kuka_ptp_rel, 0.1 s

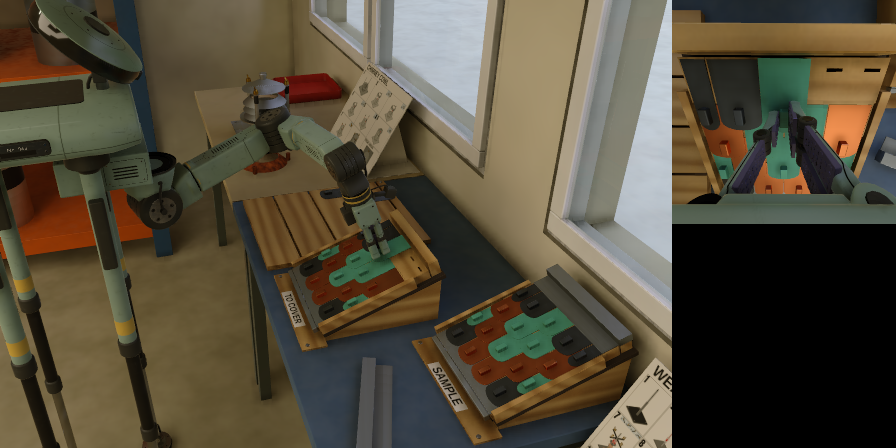R joints -15 109 80 98 89 94 -82, 698 -307 124, 34 -2 -94, -6 -100 0, 11. Torso joints 575. Base. Camera 169 -1491 942, 29 81 -50, 94 -34 0

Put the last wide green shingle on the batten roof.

PTP_REL {A1 0.06, A2 -0.08, A3 0.16, A4 -0.04, A5 0.12, A6 -0.12, A7 0.01}
GRIP(0.4)
